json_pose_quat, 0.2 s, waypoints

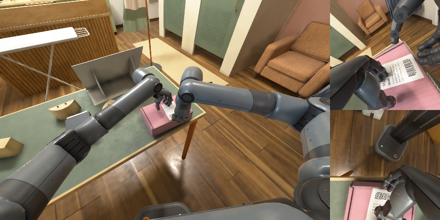R 537 -138 131, 66 2 -75, -74 21 -64, 47, tips 17 15 124, 26 78 125, 6 78 125, -15 79 121. L 610 -58 94, -9 7 -99, -52 85 11, 47, tips 17 -15 123, 27 -80 125, 6 -77 124, -15 -78 121. Base. Head -7 49. Camera 124 -9 621, 65 -8 -76, -12 -99 0
{"right": {"position": [0.537, -0.138, 0.131], "rotation": [0.280, -0.592, 0.726, -0.211], "gripper": 0.047, "thumb": [0.017, 0.015, 0.124], "index": [0.026, 0.078, 0.125], "middle": [0.006, 0.078, 0.125], "ring": [-0.015, 0.079, 0.121]}, "left": {"position": [0.610, -0.058, 0.094], "rotation": [0.033, 0.273, -0.960, -0.048], "gripper": 0.047, "thumb": [0.017, -0.015, 0.123], "index": [0.027, -0.080, 0.125], "middle": [0.006, -0.077, 0.124], "ring": [-0.015, -0.078, 0.121]}, "base": [0.000, 0.000, 0.000], "head": [-0.121, 0.860]}

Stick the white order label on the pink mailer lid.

{"right": {"position": [0.549, -0.147, 0.130], "rotation": [0.247, -0.548, 0.779, -0.178], "index": [0.027, 0.078, 0.125], "middle": [0.006, 0.079, 0.125], "ring": [-0.016, 0.079, 0.121]}, "left": {"position": [0.610, -0.055, 0.082], "rotation": [0.044, 0.273, -0.959, -0.059], "gripper": 0.054, "index": [0.027, -0.079, 0.125], "middle": [0.006, -0.090, 0.128], "ring": [-0.016, -0.078, 0.121]}}
